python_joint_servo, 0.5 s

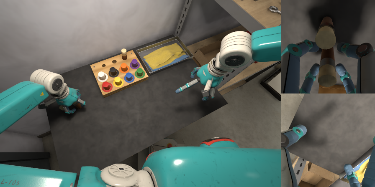R joints 137 26 -115 101 138 -54 55, 370 1 171, 1 0 -100, 95 30 1, 92, tips 0 -53 123, 96 0 108, 0 52 123, -96 0 109. L joints 22 108 -42 112 -79 63 96, 323 533 44, 0 -2 -100, 17 99 -2, 44, tips 0 29 123, 29 0 123, 0 -29 123, -28 0 123. Torso joints 398. Base. Camera 122 248 642, 41 -3 -91, 2 -100 4
right.servo_j([2.396, 0.455, -2.011, 1.763, 2.416, -0.942, 0.954])
right.gripper.move(0.092)
right.move_thumb(0.000, -0.053, 0.123)
right.move_index(0.096, 0.000, 0.108)
right.move_middle(0.000, 0.052, 0.123)
right.move_ring(-0.096, 0.000, 0.109)
left.servo_j([0.383, 1.891, -0.732, 1.955, -1.379, 1.093, 1.681])
left.gripper.move(0.044)
left.move_thumb(0.000, 0.029, 0.123)
left.move_index(0.029, 0.000, 0.123)
left.move_middle(0.000, -0.029, 0.123)
left.move_ring(-0.028, 0.000, 0.123)
torso.move(0.398)
base.move(0.000, 0.000, 0.000)

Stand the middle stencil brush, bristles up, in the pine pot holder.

right.move_index(0.096, 0.000, 0.109)
right.move_middle(0.000, 0.053, 0.123)
right.move_ring(-0.097, 0.000, 0.108)
left.servo_j([0.383, 1.892, -0.731, 1.956, -1.379, 1.093, 1.681])
left.gripper.move(0.028)
left.move_thumb(0.000, 0.020, 0.123)
left.move_index(0.021, 0.000, 0.123)
left.move_middle(0.000, -0.019, 0.123)
left.move_ring(-0.022, 0.000, 0.123)
